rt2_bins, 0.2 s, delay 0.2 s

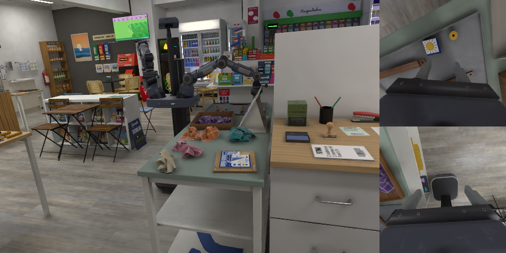R 446 5 306, 0 0 -100, 0 -100 0, 110. L 58 791 85, 0 -1 -100, 88 -47 0, 57. Base. Camera 2358 958 576, -91 -31 -28, -30 95 -8

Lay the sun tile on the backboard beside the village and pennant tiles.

0 128 128 128 128 128 128 0 125 133 123 129 129 138 123 128 128 128
